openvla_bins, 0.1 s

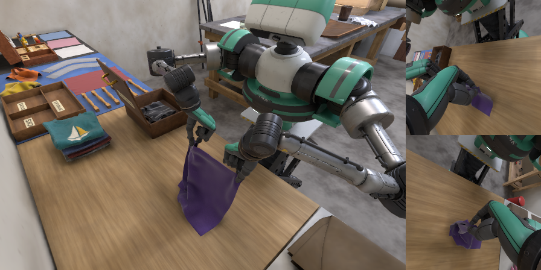R -26 23 714, -28 86 43, 89 6 45, 0, tips 15 38 124, 16 53 125, 6 45 62, -11 43 55, -23 42 51. L 96 118 616, -20 86 47, 0 48 -88, 0, tips 15 -46 121, 17 -54 124, 7 -45 63, -10 -43 56, -22 -42 51. Base. Camera 641, 0 -78 -63

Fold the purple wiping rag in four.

132 130 135 130 130 126 0 128 128 128 128 128 128 128 128 128 128 128 128 128 128 128 132 131 135 130 129 127 0 128 128 128 128 128 128 128 128 128 128 128 128 128 128 128 128 128 128
